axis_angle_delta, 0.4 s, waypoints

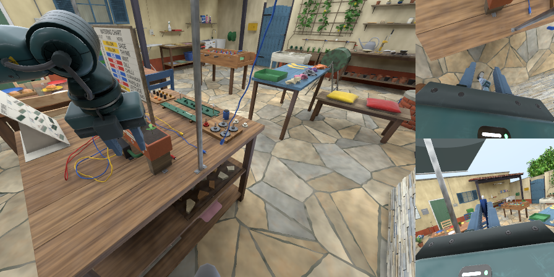R 559 -178 862, 92 24 31, 25 -97 0, 13. L 401 172 355, 26 1 -97, 29 -96 7, 40. Base. Head 0 35. Camera 117 0 579, 82 0 -58, 0 -100 0

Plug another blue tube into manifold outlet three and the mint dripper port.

right position: 0.0 0.0 0.0; gripper: 0.0
left position: 3.7 -6.2 -7.0; rotation: -0.30 0.65 0.70 28.8
base: 0.0 0.0 0.0
